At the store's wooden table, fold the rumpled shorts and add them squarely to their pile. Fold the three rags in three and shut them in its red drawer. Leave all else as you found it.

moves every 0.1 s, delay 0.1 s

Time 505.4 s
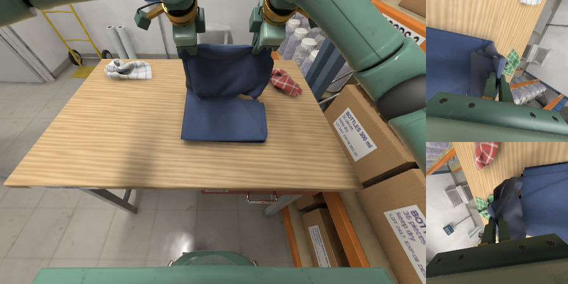C555 R531556372495583556500556417007e586545301 L486556371504583556497444583009e422511300 E500555

R500515478 L500515478501500500500
R500515479501500500500 L500514479501500500500
R500516479501500500500 L500515479501500500500
R500516479501500500500 L500515479501500500500
R501516478501500500500 L500515479501500500500
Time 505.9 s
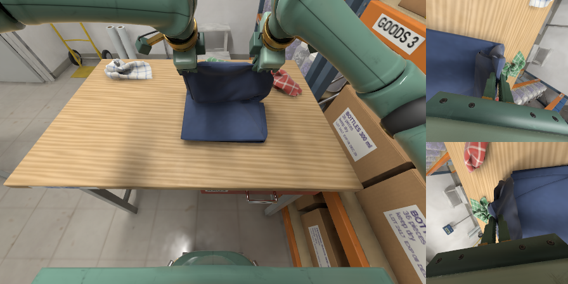C555 R532565361494581558499558419007e593552297 L486566360504582558497442582009e417511299 E500555

R500515479501499500500 L500515479501500500500
R500515481501499500500 L500516480502500500500
R500516482502500500500 L500516482502500500500
R500517483502500500500 L500516483502500500500
R500517483502500500500 L500516483502500500500
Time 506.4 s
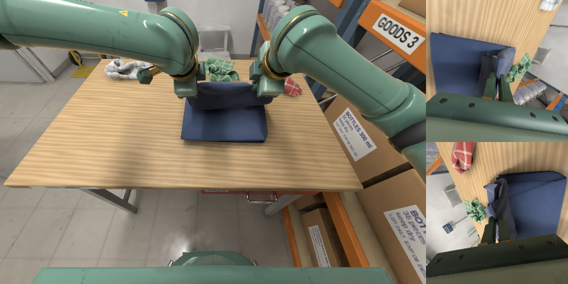C555 R532575350494579560500561420007e598558293 L486575350505580560497440580009e415513299 E500555

R501516483502500500500 L501517483502500500500
R501516483502500500500 L500517482502500500500
R500517483502500500500 L500516482502500500500
R500516483502500500500 L500516483502500500500
R500516485503500500500 L500516485503500500500
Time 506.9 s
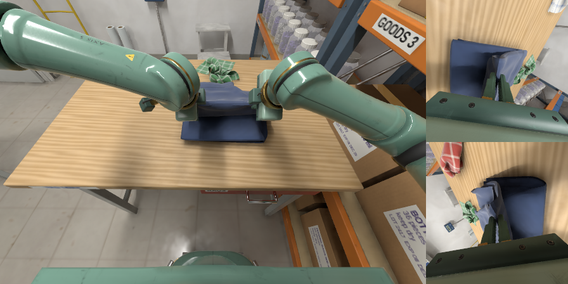C555 R532583342494577563499563423007e601563289 L486583341505577563497437578009e415516300 E500555

R500515487503500500500 L500515487503500500500
R500515488503500500500 L500515487503500500500
R500515487503500501500 L500515488503500500500
R500515487503500501500 L500515488503500500500
R500515489503500500500 L500514488503500500500
